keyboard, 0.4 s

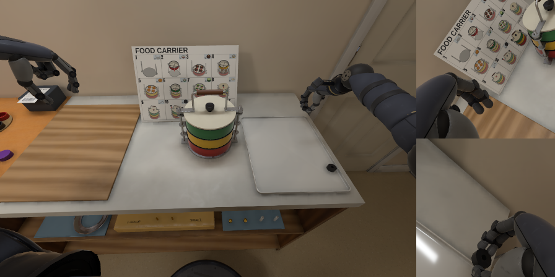R 414 449 578, 0 100 0, -9 0 100, 21, tips 17 33 123, 23 69 125, 6 68 125, -10 43 56, -22 42 51. L -353 231 355, 0 100 0, -50 0 -87, 42, tips 14 -18 125, 24 -75 125, 6 -75 125, -10 -40 66, -21 -39 60. Base. Head 12 48. Camera 1382, 0 74 67, 100 0 0

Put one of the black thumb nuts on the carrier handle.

R> a25 r88 s6 q7 x15 index 0 -1 0 middle 0 -1 0
